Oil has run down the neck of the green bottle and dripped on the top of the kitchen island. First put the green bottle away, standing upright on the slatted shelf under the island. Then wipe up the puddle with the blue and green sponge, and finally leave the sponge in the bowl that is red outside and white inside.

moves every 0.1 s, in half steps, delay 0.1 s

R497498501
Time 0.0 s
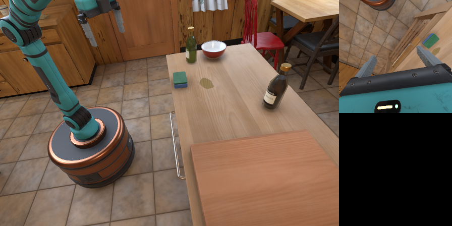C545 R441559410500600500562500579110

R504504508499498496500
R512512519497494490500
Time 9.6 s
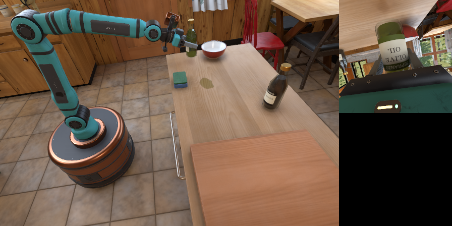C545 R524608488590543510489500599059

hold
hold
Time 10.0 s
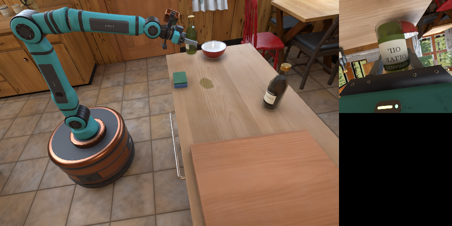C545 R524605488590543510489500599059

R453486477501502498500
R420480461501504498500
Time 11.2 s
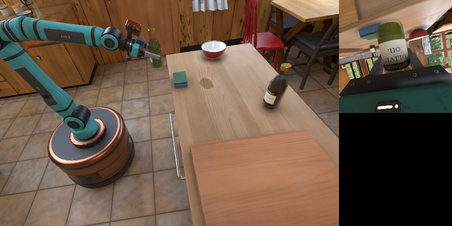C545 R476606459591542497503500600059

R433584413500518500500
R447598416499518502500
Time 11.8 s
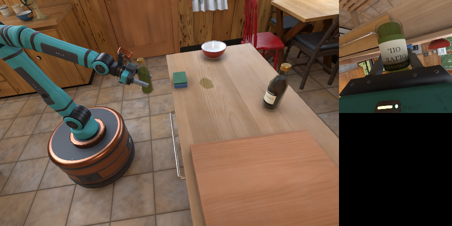C545 R462631438589542483519499598059

R476614422500516500500
R481616421499516502500
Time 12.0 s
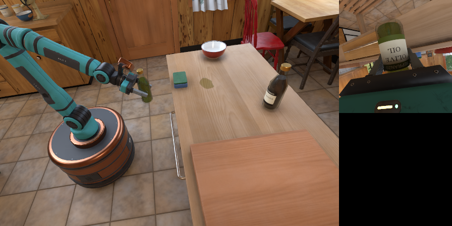C545 R459644430588541478524499597059

R487616421499516502500
R494616421499514502500
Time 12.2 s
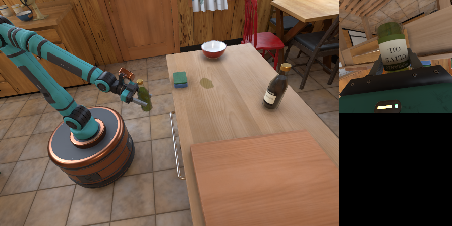C545 R458654423587542474528500596059

R501616424500512500500
R509616427500510500500
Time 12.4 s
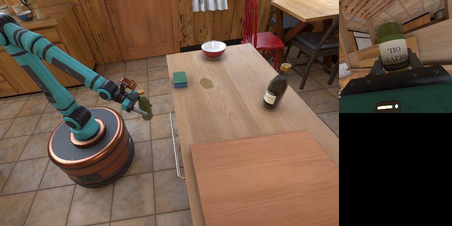C545 R458665417586542471532500595059

R517616428500510500500
R526616431
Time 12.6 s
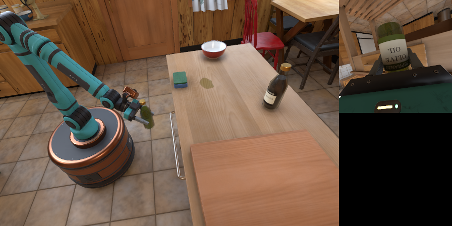C545 R459672412586542470534499594059

R535614432
R541610436500502500500
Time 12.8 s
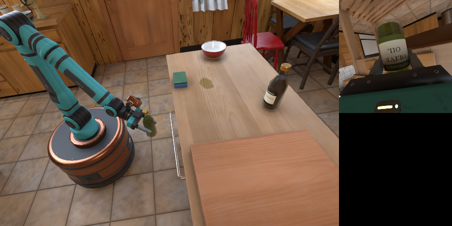C545 R461683406585542468536499593059

R547608438
R555604441
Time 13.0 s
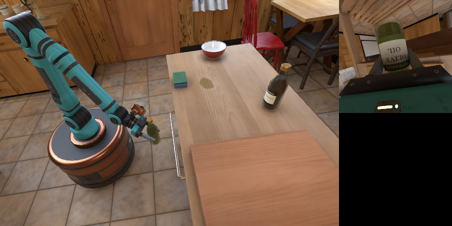C545 R465693400585542468536499593059

R560602443500498500500
R565600442
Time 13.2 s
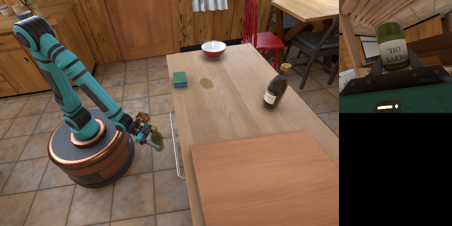C545 R470702395585542467536499593059

R565600442500496500500
R566600445
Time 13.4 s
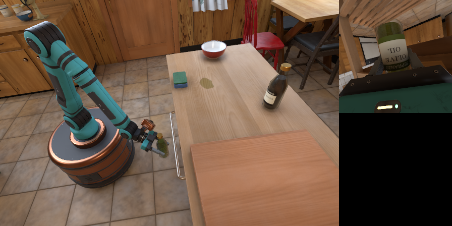C545 R476711390585542468535499594059

R566600445500496500500
R566598445500496500500
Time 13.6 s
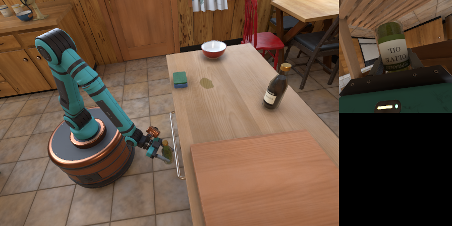C545 R484723384585542469534499594059

R569596443500496500500
R570594444498496499500
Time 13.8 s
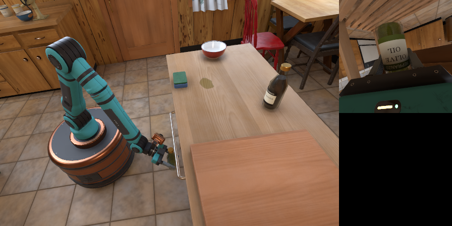C545 R488730380586542470533499594059

R574592445498496499500
R577590444
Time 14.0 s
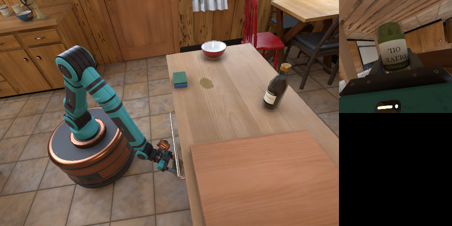C545 R495739375586542471532500595059

R579588445500496500500
R581586444
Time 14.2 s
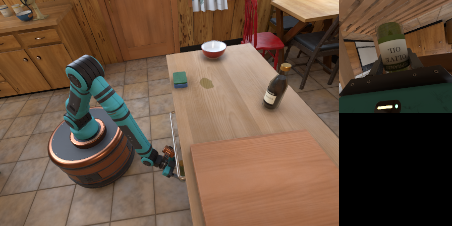C545 R502747370586542472531500595059

R583584444
R587580444
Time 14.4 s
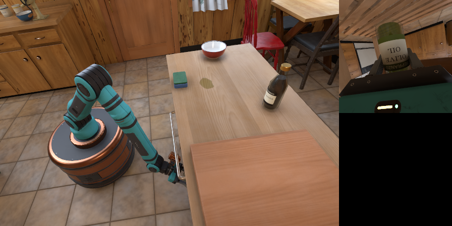C545 R511757363586542473530500595059

R589576444501498498500
R591572447
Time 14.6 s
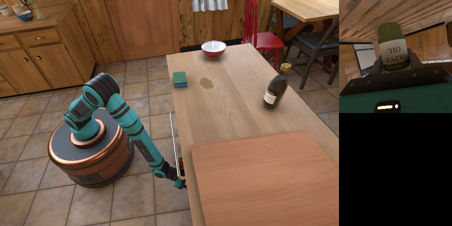C545 R517763360586543473530500595059

R588568448
R580558454
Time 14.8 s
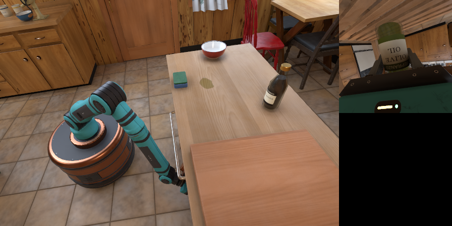C545 R525770355587542474529499596059

R569546461
R552530472
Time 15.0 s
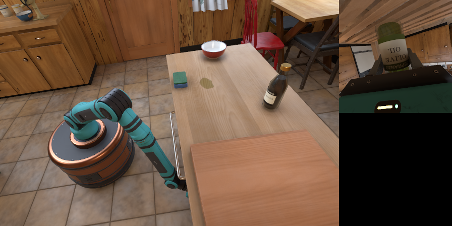C545 R532776351587542474529499596059

R537518479
R521506488
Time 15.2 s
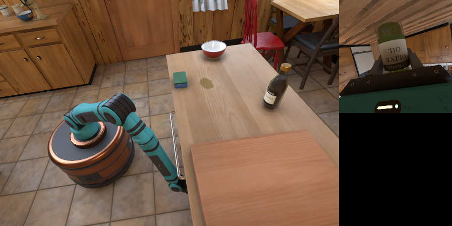C545 R537779348587542474529499596059

hold
hold
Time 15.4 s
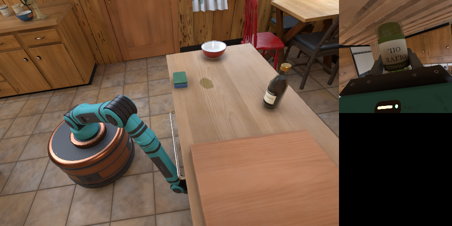C545 R538780347587542474529499596059

hold
hold
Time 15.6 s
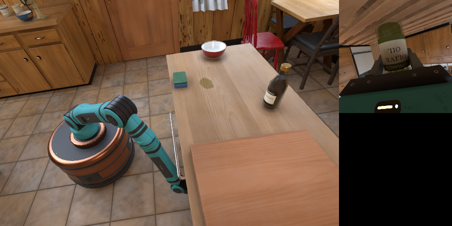C545 R539780347587542474529499596059

hold
hold
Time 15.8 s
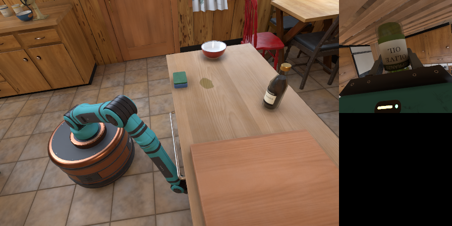C545 R539780347587542474529499596059

hold
R500492500
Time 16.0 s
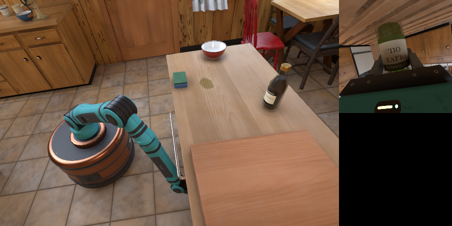C545 R539780347587542474529499596059

hold
hold
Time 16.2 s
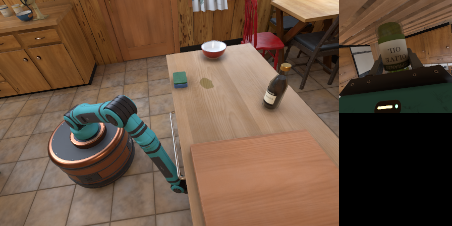C545 R539780347587542474529499596059

hold
R500514500
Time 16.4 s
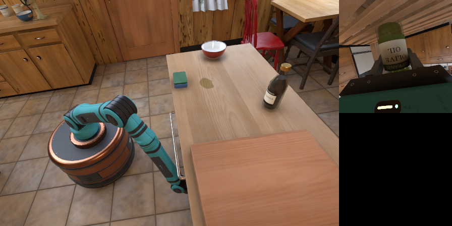C545 R539780347587542474529499596059

R502532501498500499500
R502550501
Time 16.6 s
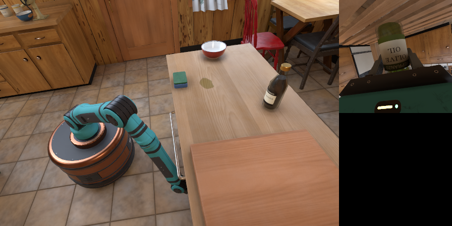C545 R539781347587542474529499596059

R501552503
R499542502
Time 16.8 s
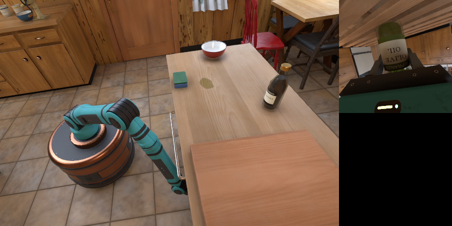C545 R539786347587542474529500596059

R499532502
R498520499
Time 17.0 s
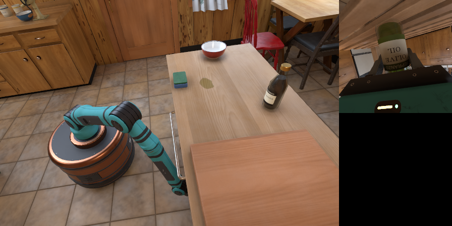C545 R539791347587542474529500596059

R500514500499500502529
hold
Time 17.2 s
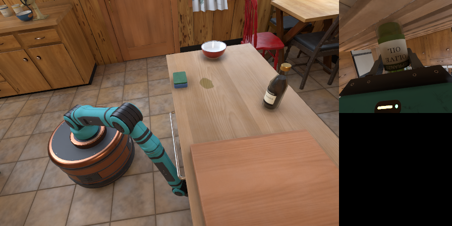C545 R539793347587542474529500596059

hold
hold
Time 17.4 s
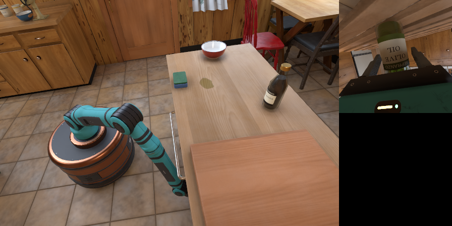C545 R540793347587542474529501596088

R496498501500500500522
R482492504
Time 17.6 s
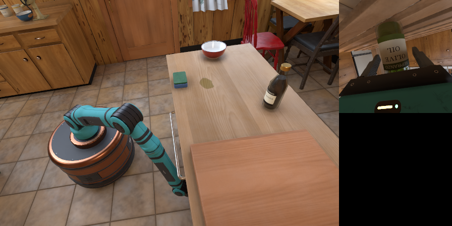C545 R540793347587542474529501596098

R465482509
R441468517
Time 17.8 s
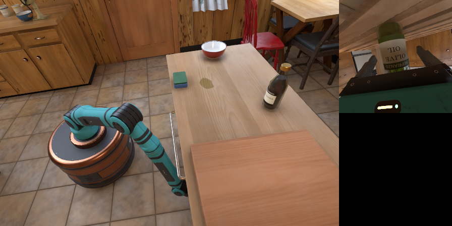C545 R538793347587542474529501596110

R423458522
R412454527
